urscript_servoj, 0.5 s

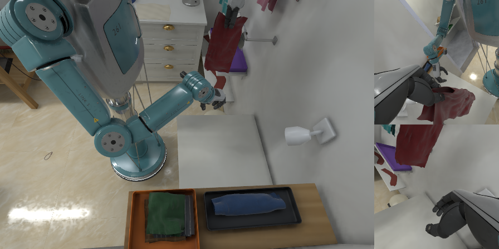R joints 34 27 -45 102 39 -71 18, 457 -91 445, -8 7 -99, 85 53 -3, 33, tips 15 23 124, 21 70 125, 4 70 125. L joints 83 31 -62 85 -78 88 141, 463 106 678, 2 8 -100, 5 100 8, 0, tips 15 -38 125, 22 -49 125, 5 -47 126. Torso joints 600. Base. Camera 401 -573 1079, -2 51 -86, 98 17 8
servoj([0.5974, 0.4767, -0.7805, 1.7810, 0.6856, -1.2367, 0.3070]) # right
rq_move(168) # right
set_thumb([0.015, 0.023, 0.124]) # right
set_index([0.021, 0.070, 0.125]) # right
set_middle([0.004, 0.070, 0.125]) # right
servoj([1.4435, 0.5417, -1.0900, 1.4796, -1.3700, 1.5289, 2.4574]) # left
rq_move(255) # left
set_thumb([0.015, -0.038, 0.125]) # left
set_index([0.022, -0.049, 0.125]) # left
set_middle([0.005, -0.047, 0.126]) # left
set_torso([0.600])
set_base([0.000, 0.000, 0.0000])

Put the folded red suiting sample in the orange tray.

servoj([0.4051, 0.7047, -0.7661, 2.0130, 0.7650, -1.0794, 0.1523]) # right
set_thumb([0.015, 0.022, 0.124]) # right
set_middle([0.004, 0.071, 0.125]) # right
servoj([1.5060, 0.4900, -1.1427, 1.5104, -1.4028, 1.6055, 2.5071]) # left
set_thumb([0.017, -0.058, 0.117]) # left
set_index([0.020, -0.037, 0.120]) # left
set_middle([0.005, -0.041, 0.122]) # left
set_base([0.000, 0.000, 0.0006])
